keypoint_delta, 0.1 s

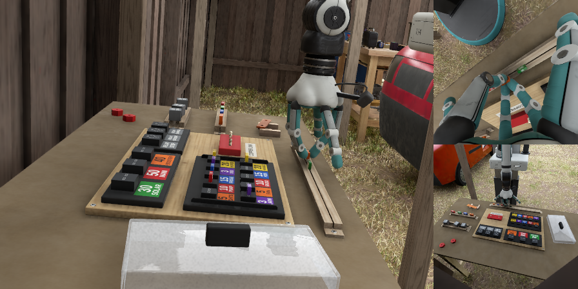R 198 255 948, 0 100 0, -100 0 4, 3, tips 0 -9 146, 109 -35 132, 6 7 147, -6 8 147, -110 -36 132. Base. Camera 1153, 2 26 96, 100 -8 0

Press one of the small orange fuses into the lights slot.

R497472494496500501505500500t500512493i494502505m493491493r508492493l506502505
